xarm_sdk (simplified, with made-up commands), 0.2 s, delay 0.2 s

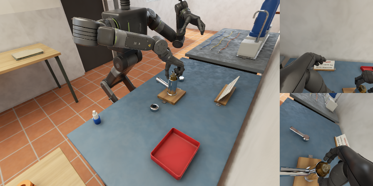R 453 -129 144, 0 0 -100, 50 87 0, 47, tips 15 16 125, 23 78 125, 6 78 125, -10 40 65, -22 39 60. L 421 126 321, 21 -71 -67, -98 -18 -11, 96, tips 15 12 123, 21 -106 124, 4 -106 125, -13 -107 122, -28 -104 102. Base. Camera 762 -756 546, -54 59 -60, 77 64 -7
right.set_servo_cartesian([452.9, -129.3, 144.2, -179.8, 0.3, 150.2])
right.set_gripper_position(415)
right.move_thumb(15.3, 15.8, 124.5)
right.move_index(23.3, 77.8, 125.4)
right.move_middle(6.3, 77.6, 125.5)
right.move_ring(-9.7, 40.2, 64.9)
right.move_little(-21.6, 39.2, 59.7)
left.set_servo_cartesian([421.5, 126.0, 321.3, -170.8, -47.2, -86.2])
left.set_gripper_position(850)
left.move_thumb(15.0, 12.0, 123.1)
left.move_index(21.1, -105.7, 124.2)
left.move_middle(4.0, -106.2, 125.3)
left.move_ring(-12.6, -106.9, 121.5)
left.move_little(-28.1, -104.4, 102.2)
base.move(0.0, 0.0, 0.0)

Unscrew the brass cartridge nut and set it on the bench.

right.set_servo_cartesian([452.3, -128.1, 143.8, -179.9, 0.0, 117.8])
right.set_gripper_position(414)
right.move_thumb(15.3, 15.6, 124.6)
right.move_index(23.3, 78.0, 125.4)
right.move_middle(6.3, 77.6, 125.4)
right.move_ring(-9.7, 40.3, 65.7)
right.move_little(-21.4, 39.0, 59.9)
left.set_servo_cartesian([421.4, 125.9, 321.7, -170.8, -47.3, -86.2])
base.move(-0.1, -0.2, 0.0)
